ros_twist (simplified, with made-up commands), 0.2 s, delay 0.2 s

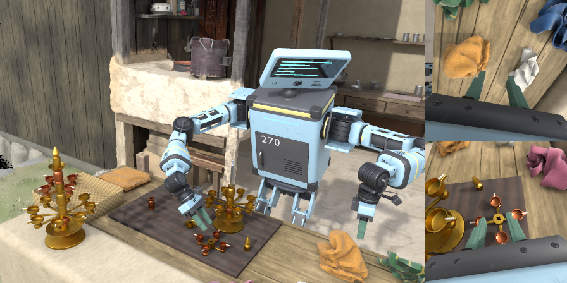R 557 -102 115, -10 67 -73, 99 16 1, 39. L 435 437 237, -1 0 -100, 99 14 -1, 43. Base. Camera 1558 531 900, -80 -50 -34, -54 84 5

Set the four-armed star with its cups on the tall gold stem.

right_twist: {linear: {x: 0.000, y: 0.003, z: -0.045}, angular: {x: 0.00, y: 0.00, z: 0.00}}
right_gripper: {position: 0.039}
left_twist: {linear: {x: 0.000, y: 0.000, z: 0.000}, angular: {x: 0.00, y: 0.00, z: 0.00}}
left_gripper: {position: 0.043}
cmd_vel: {linear: {x: 0.000, y: 0.000}, angular: {z: 0.00}}
